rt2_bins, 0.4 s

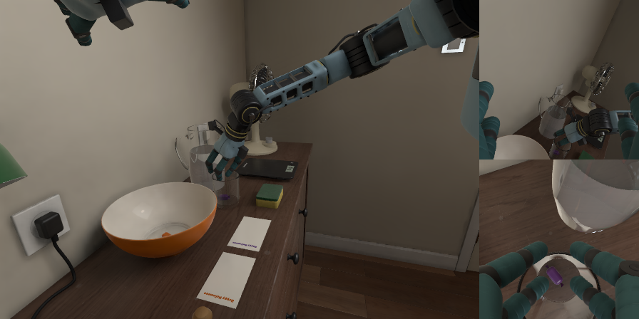R 550 -397 900, 45 -15 -88, -32 -95 0, 19, tips 19 -18 131, 19 17 131, -19 18 131, -19 -18 131. L 501 -55 1270, 49 -87 -7, -82 -48 31, 112, tips 19 66 131, 19 -66 131, -19 -66 131, -19 66 131. Camera 251 245 1193, 32 -88 -34, -94 -33 -4

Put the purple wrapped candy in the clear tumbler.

0 121 130 151 128 128 128 211 128 128 128 128 128 128 128 128 128 128 128 128 128 128 128 128 128 128 0 128 128 128 128 128 128 128 128 128 128 128 128
